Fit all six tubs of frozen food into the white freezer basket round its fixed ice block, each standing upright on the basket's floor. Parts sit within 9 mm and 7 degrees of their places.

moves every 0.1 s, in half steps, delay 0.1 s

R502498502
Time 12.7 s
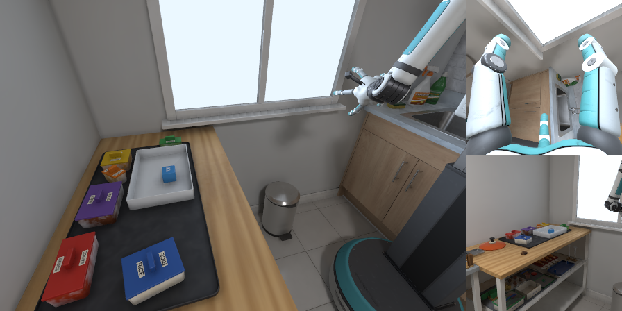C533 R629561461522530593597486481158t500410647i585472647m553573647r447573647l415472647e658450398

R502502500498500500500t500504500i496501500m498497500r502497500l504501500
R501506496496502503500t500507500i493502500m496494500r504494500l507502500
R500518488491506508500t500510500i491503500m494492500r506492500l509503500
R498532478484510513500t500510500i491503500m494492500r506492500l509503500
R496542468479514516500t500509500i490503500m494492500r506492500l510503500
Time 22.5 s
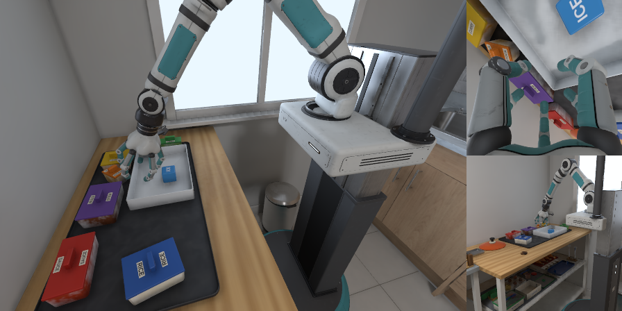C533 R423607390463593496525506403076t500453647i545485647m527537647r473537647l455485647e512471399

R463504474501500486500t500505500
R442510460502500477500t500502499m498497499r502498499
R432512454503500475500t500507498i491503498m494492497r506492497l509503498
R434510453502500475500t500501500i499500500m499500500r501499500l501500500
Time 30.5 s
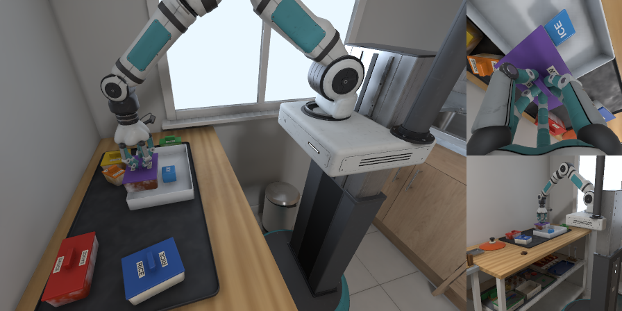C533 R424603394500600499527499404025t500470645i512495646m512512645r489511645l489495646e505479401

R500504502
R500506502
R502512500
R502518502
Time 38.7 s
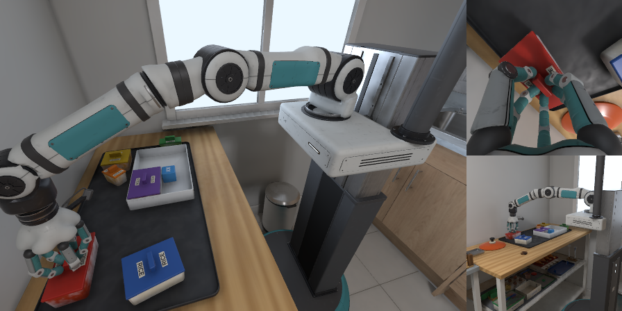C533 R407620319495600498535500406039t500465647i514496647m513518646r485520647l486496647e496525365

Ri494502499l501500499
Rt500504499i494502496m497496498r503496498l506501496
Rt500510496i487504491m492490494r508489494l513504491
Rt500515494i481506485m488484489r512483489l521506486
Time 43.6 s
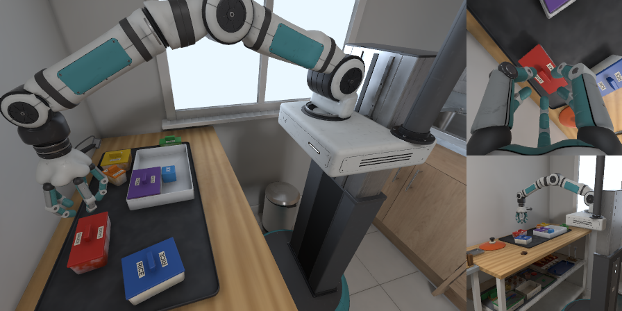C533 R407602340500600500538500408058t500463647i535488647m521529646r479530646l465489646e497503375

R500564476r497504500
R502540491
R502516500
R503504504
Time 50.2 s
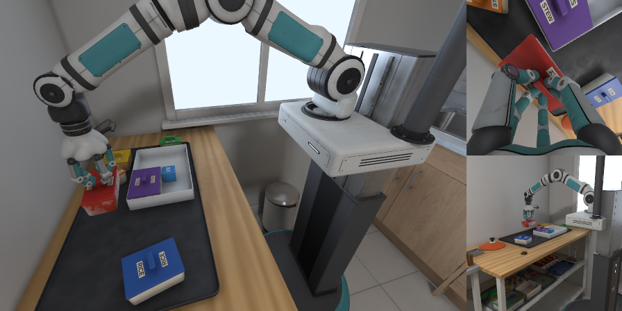C533 R409595369499600499534500406025t500472645i510498647m511511644r488512644l487497646e500489389

R505496605500504500500
R505496605500504500500
R507496604500504498500i473498482m485498494
R507494602500504500500
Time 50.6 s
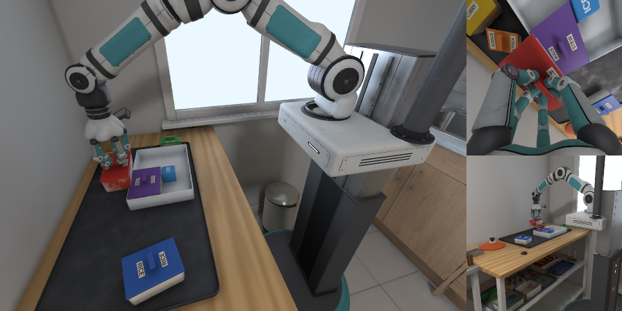C533 R410596392500600499532499405025t500472645i510498647m511511644r488512644l487496646e500485400

R505494603500504500500
R505496605500504500500m484498494
R505504605500504500500r518498493
R506510601500504500500
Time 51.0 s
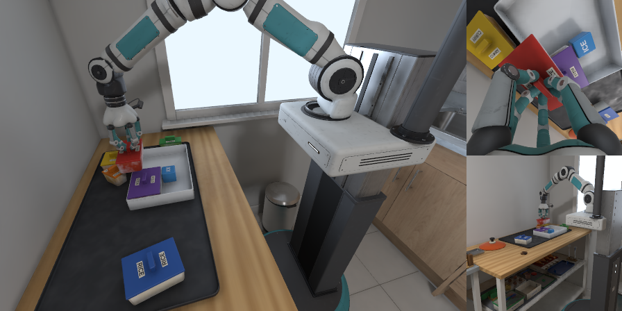C533 R411596414500600498529498404025t500472645i510497647m511512644r487512644l487496646e501485410

R506522588l524497485
R505528572502502500500
R502524546502502500500m484498493
R502512524
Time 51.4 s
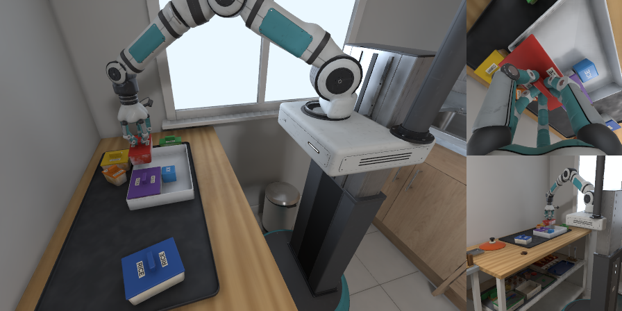C533 R412602430501600498527498404025t500472645i510497647m511512644r487512644l487496646e499489417

R503502508
hold
hold
hold
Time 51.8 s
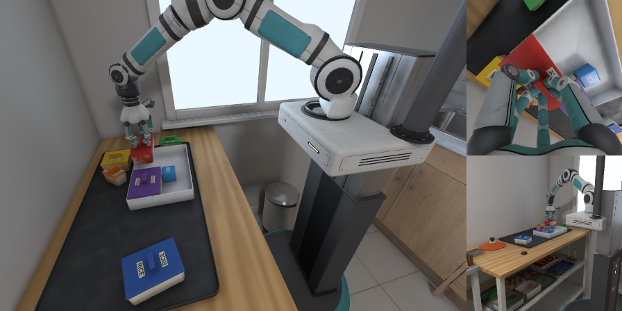C533 R412603431500600499527499404025t500472645i510497647m511512644r487512644l487496646e499489418

hold
hold
R502496498l524498485
hold
R502496498
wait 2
R504496499500502500500
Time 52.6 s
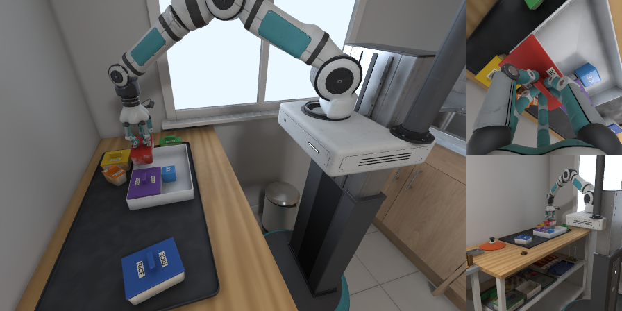C533 R411603431500600499527499404025t500472645i510497647m511512644r487512644l487496646e499489418

R504498499
R502500502498502498500
R502502502
R502506500t500507497
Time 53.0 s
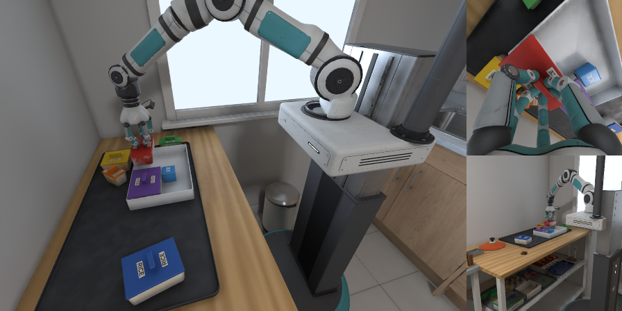C533 R412604431501600498525498403025t500472645i510497647m511512644r487512644l487496646e498490418

R502508500
R502512500
R502516500
R502524500
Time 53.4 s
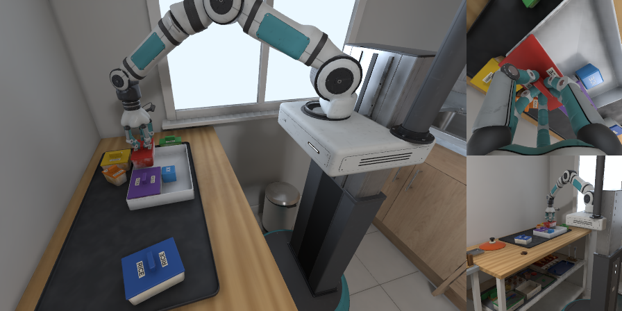C533 R412608431501600498525498403025t500472645i510497647m511512644r487512644l487496646e497492418

R500526500
R500526500
R500526498
R500522498
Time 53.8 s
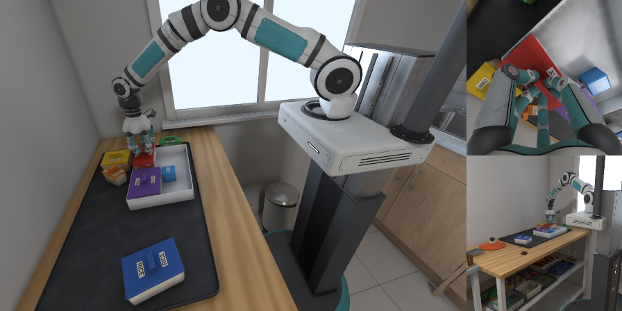C533 R411615431501600498525498403025t500472645i510497647m511512644r487512644l487496646e495496418

R500518498
R502510500
R502504500
hold
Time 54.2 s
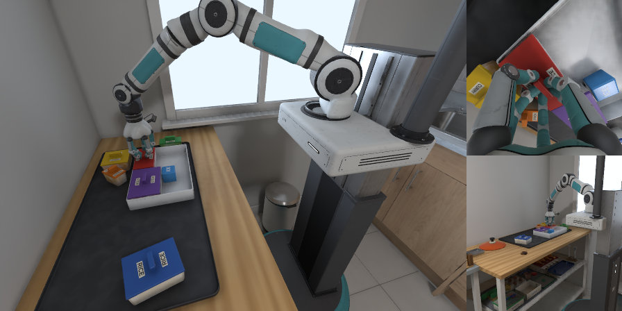C533 R411619431501600498525498403025t500472645i510497647m511512644r487512644l487496646e494499418

Ri473499481
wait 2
R502498502t500503498i486501492m494497497r508497496l513500493
Rt500499500i499500500m500499500r500499500l501500500
Ri500499500m500501500r500501500l499500500
R502498500i500499500m500501500r500501500
Rt500499500i500500499m500502500r500502500l500499499
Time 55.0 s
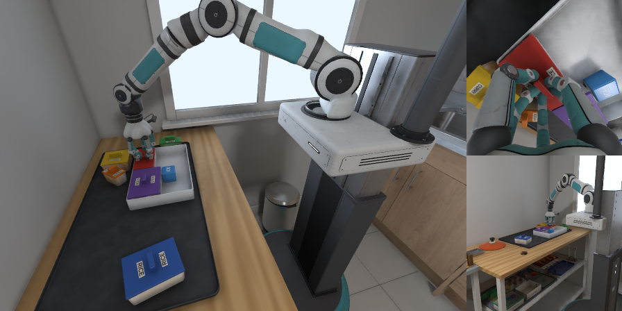C533 R411619431501600498525498403028t500471645i512497648m513512645r486513644l485496646e494499419

Ri501500499l500499500
Rt500495500i504498499m502505500r498506500l495497500
R504494499t500490501i512495499m507515501r494514501l487495500
R504486499t500487502i517493500m511520501r492518502l481493500
R502468500t500486501i520493500r492515501l480493500
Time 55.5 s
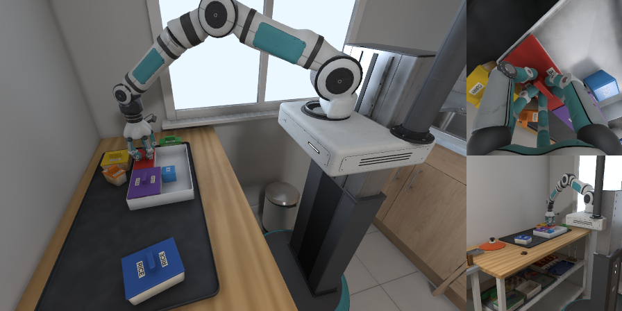C533 R411618431501600498525498403045t500464645i519494646m516521645r482521645l478493646e494498418

R502448500t500491501i518494501m506509501r495509501
R500442500501504504500t500496500
R498454500502510510500t500501500i506498500
R492470501501516516500t500502500
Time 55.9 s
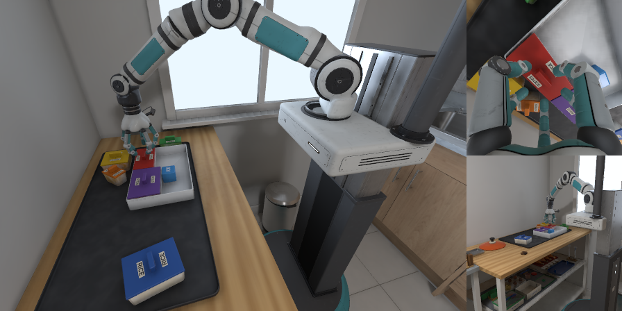C533 R411608431499600498523499403070t500453646i538488647m524533646r476533646l462487646e498491418

R486482503498522521500t500502500
R482488503496528523500t500502500
R482492501496530521500t500503500
R482492501494530521500t500503500
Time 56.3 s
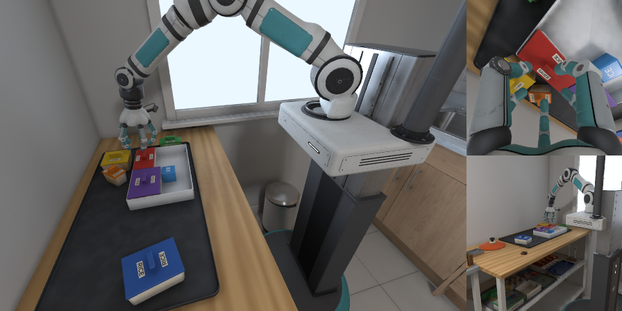C533 R406605431483599499506500400068t500455646i539487646m524533646r476533646l461487646e501486418

R482492501492530524500t500503500
R482490503492528524500
R482492503492528522500
R482492501490528522500
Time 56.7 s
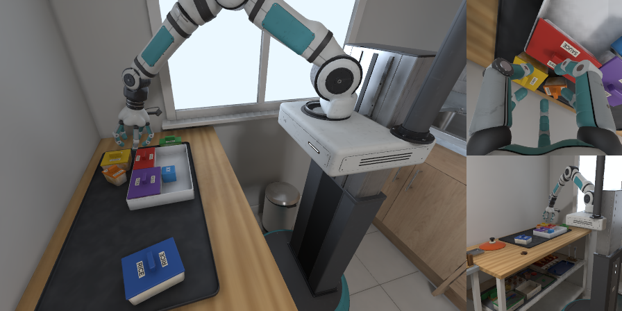C533 R402603431467594499484493402066t500459646i539487646m524533646r476533646l461487646e503483418

R482492501490528524500
R482494501488528523500
R480494502485528519500
R478496502484528515500
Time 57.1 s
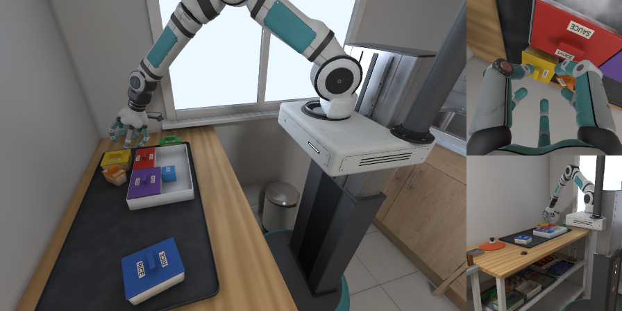C533 R396602432452588500466481408066t500459646i539487646m524533646r476533646l461487646e504482418

R478498502483530509500
R476500500482530501500
R474500501483530495500
R476502502484530489500
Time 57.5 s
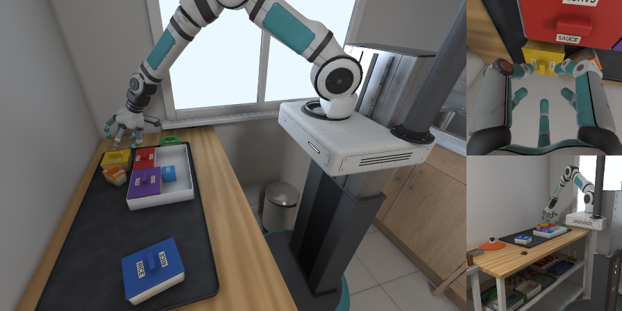C533 R391602432448585500447468421066t500459646i539487646m524533646r476533646l461487646e501485418

R478504502483530485500
R476504502485530484500
R476504502487530484500
R478504500487532484500
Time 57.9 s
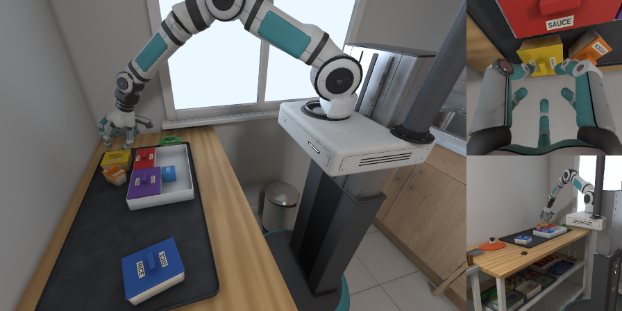C533 R385603433458591501428467440066t500459646i539487646m524533646r476533646l461487646e497493418

R478504500489532484500
R476506500491530483500
R476510500493528483500
R482516501494524481500
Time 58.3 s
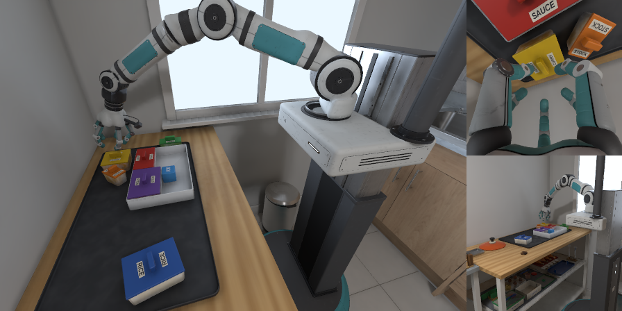C533 R380605433470595502412473461066t500459646i539487646m524533646r476533646l461487646e491507418

R488526502496516480500
R496526501497508486500
R500516500499504494500
R502504500500500498500
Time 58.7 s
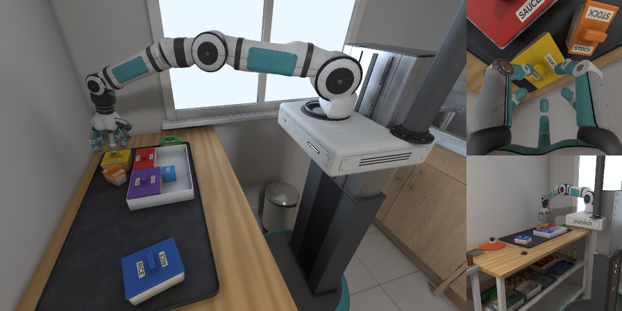C533 R378611433482598502406484472066t500459646i539487646m524533646r476533646l461487646e487524418

hold
R504498499500500500500
hold
hold
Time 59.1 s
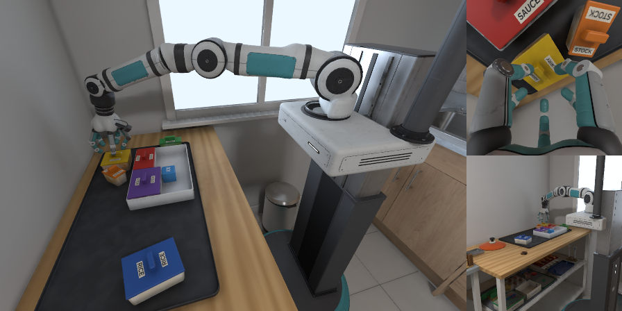C533 R378611433483599502405484472066t500459646i539487646m524533646r476533646l461487646e487525418

R502504502t500501500i499501500m499499500r501499500l501501500
R502510500t500504500i496502500m498496500r502496500l504502500
R504518499500500502500
R504524499t500504500i495501500m498496500r503496500l504501500
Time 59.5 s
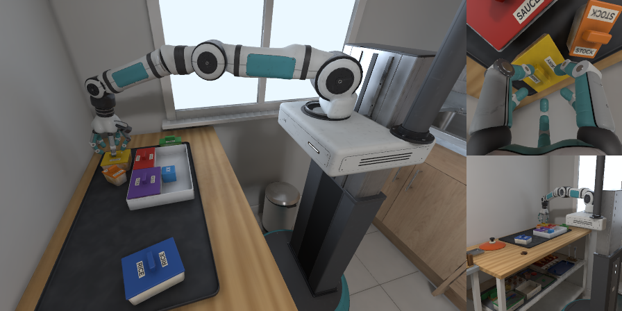C533 R378614433483599502405484472060t500462646i536489646m523531646r478530646l464488646e487526418

R504522499t500504500i495501500m497497500r503497500l504501500
R504516499t500504500i495501500m497497500r503497500l504501500
R502508500t500499500i495501500m497497500r503496500
Ri495501500m497497500l504501500
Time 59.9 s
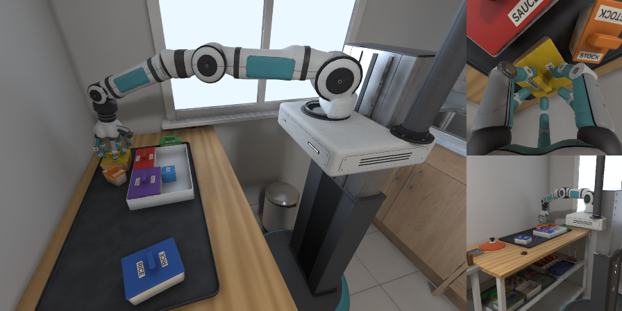C533 R378618433482598502406484472052t500465646i531490647m520527646r481527646l468489646e486529418

Rt500498500i495502500m498496500r502496500
R504498501i495502500m498496500r503496500l504501500
Ri495502500m498496500r503496500l504501500
Ri495502500m497497500r503496500l504502500
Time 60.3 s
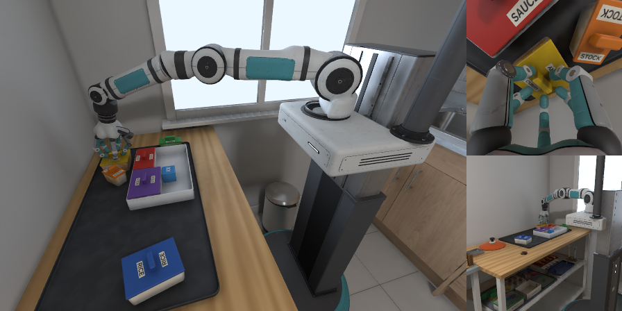C533 R378618433482598502406484472046t500463646i525492647m517523646r484522646l472490646e486529418

Ri495502500m497497500r503496500l504502500
Ri495502500m497497500r503496500l504502500
Ri495502500m497496500r503496500l504501500
Ri495502500m497496500r503496500l504501500
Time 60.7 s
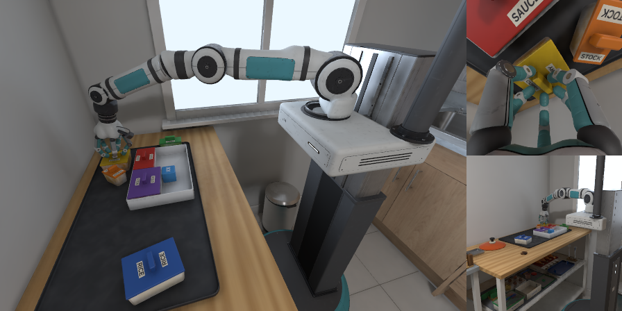C533 R378618433482598502406484472040t500463646i520494647m514520647r487518647l476493646e486529418

R502500500i495502500m501500500r502498500l504501500
Ri495501499m500501499r500500499l504501500
R504498499i494501499l504501500
R504498499i495501500m500501500r500501500l504501500
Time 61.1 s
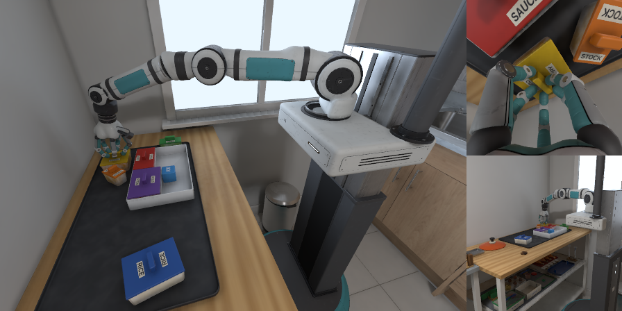C533 R378619433483598502405484472039t500464646i514496647m515519646r487517646l481494646e486530418

Ri500499500l504502500
Ri501500499l504502500
Rl505502500
Rl505501500
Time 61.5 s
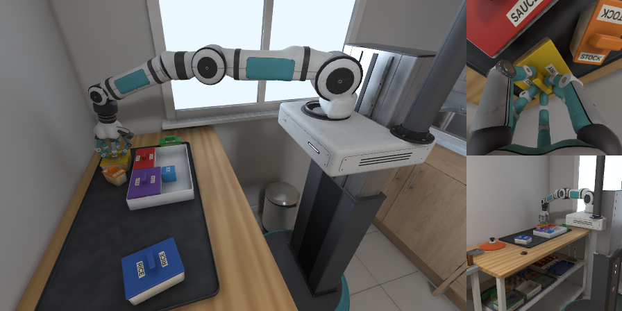C533 R378619433483598502405484472040t500464646i515496646m515520647r487518647l485496647e486530418

Rl505501500
Rl505501500
Rt500504499i494501497m496495497r505494497l506502496
Rt500509497i488504493m492489494r509489493l513504491
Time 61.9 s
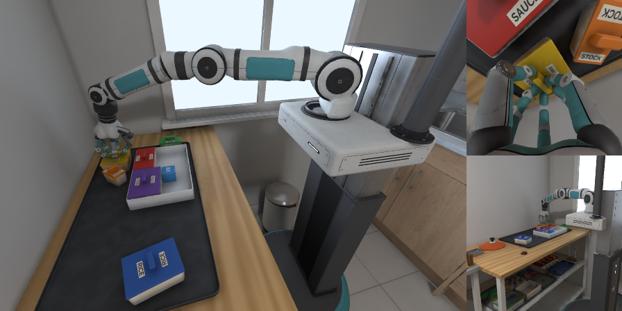C533 R378619433483598502405484472038t500464646i515496646m515519646r487517647l488496648e486530418

Rt500511496i485504491m490487492r510487491l515505489
Rt500508497m491491494r508491493l514503491
Rt500505498m492496496r508494495
Ri486501492m492498497l514501491
Rm491499497r509495495l515501491
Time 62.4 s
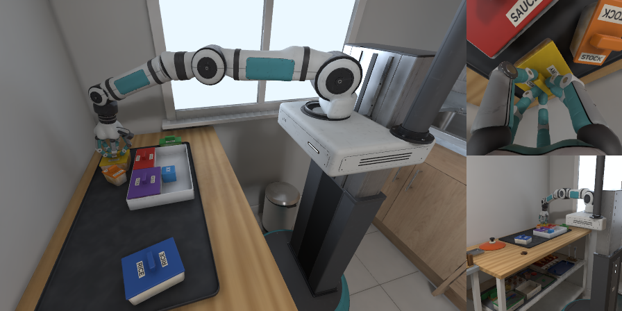C533 R378619433483598502406484472027t500469645i513498645m513512644r489511644l489498646e486530418

R504492499i485500492l515500491
hold
Rm490499497r509496495
Ri485499492l515500491
Rm490500497r510496496
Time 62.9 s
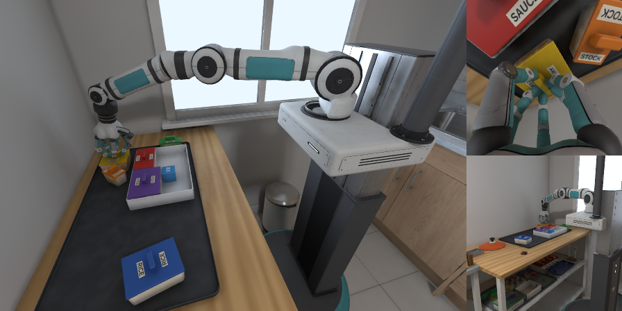C533 R378619433482598502406484472027t500469645i513498645m513513644r489511644l489498646e486529418

hold
R504492501i484498492m489500497r510497496
R504488501i484498491l515499491
R504474499
R504454499r511497495l516499491
R506430499500498500500t500506498i483499490m488500496r512496494l517500489
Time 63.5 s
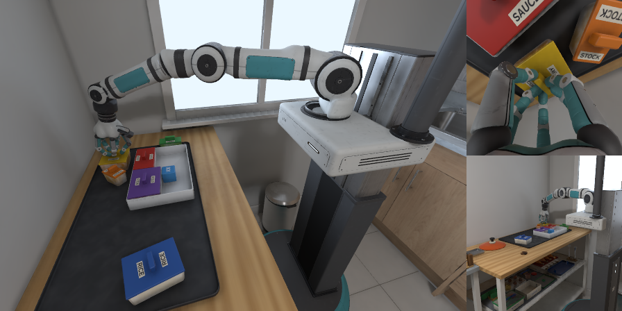C533 R378616433483598502406484472027t500469644i513497645m513513644r489511645l489497646e487525418

R511416496500496500500t500507497i481499488m486498495r513495493l519501488
R523416490498490500500t500508497i479500487m485496494r514493492l521501487
R538428483498480498500t500509497i478500486m485496493r515492491l522502486
R551448476500472498500m484496493r515493491
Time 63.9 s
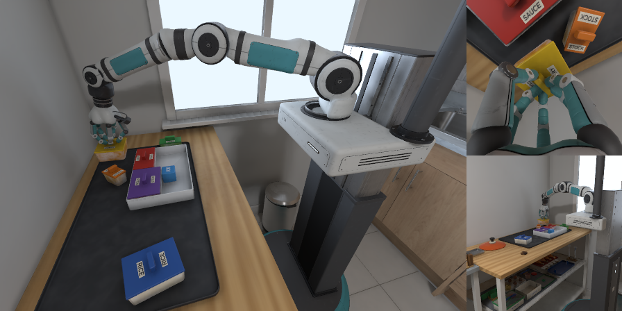C533 R381600431482598500407483466027t500470644i513497645m512513644r489511644l489497646e490507417

R560468471500466500500i478499486l521501486
R565484468500462498500
R565492468500462498500t500508496
R565496468500462498500r516494491
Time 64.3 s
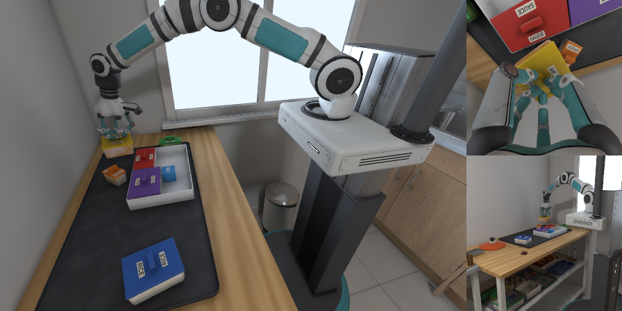C533 R393594425484599496419484443026t500470645i513497645m512513644r489511644l489497646e498490415

R565496468500462498500
R565496468500462498500i477498486m483497493l521500487
R564494470500462498500
R564494470500462498500
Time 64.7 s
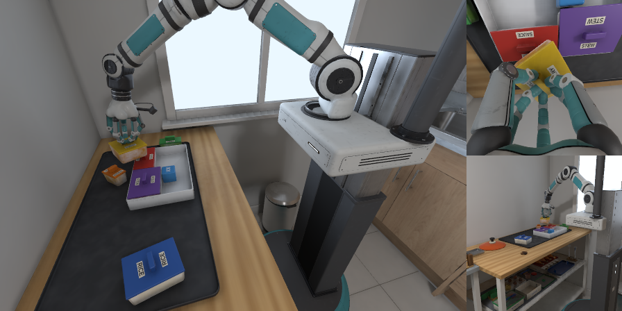C533 R407595417486599491439485423026t500470644i513497645m512513644r489511644l490497646e504480413

R566496470500462498500
R565496468500462498500
R563496468500462498500i478498486m482498493r517495492l521500486
R563496468499462496500
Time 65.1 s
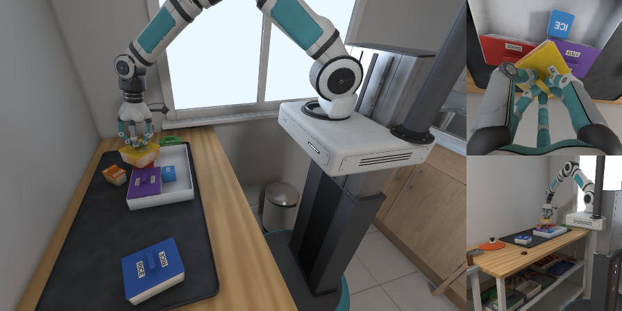C533 R421594410490599488463485408026t500470644i513496645m512513644r489511644l489497646e511472411

R564496470500462498500
R564496470500462498500
R565496468502462498500i477497486l521499486
R565498468502462498500
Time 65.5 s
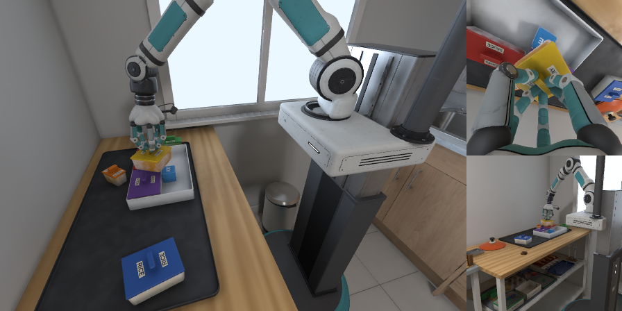C533 R434595403495599486491486401026t500470644i512496645m512513644r489511645l489497646e517467408

R564502470500462498500
R560514471500466498500
R552528474500470498500r518496491
R541530480500476498500
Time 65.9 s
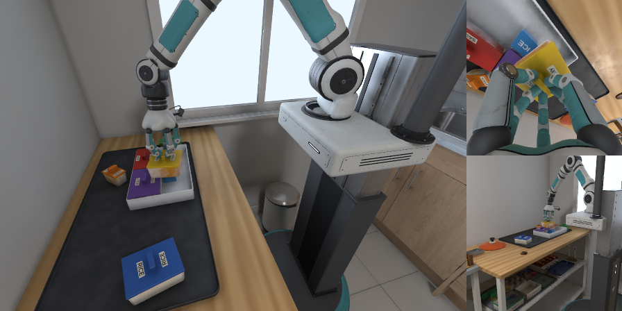C533 R447597396500599486517486402026t500470644i512496645m512513644r489511645l489497646e520464405

R523520490500486500500
R512510498500494500500
hold
hold
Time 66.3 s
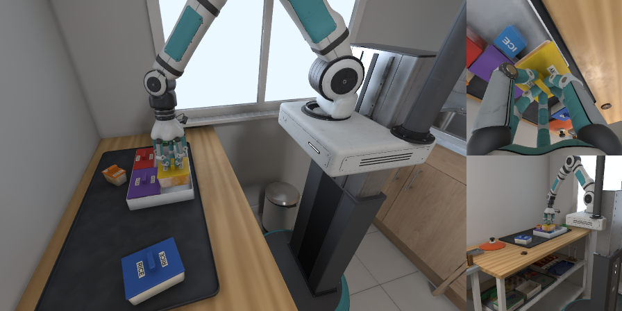C533 R452602394502599486527486405026t500470644i512496645m512513644r489511644l489497646e519464404

hold
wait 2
R500498502
hold
hold
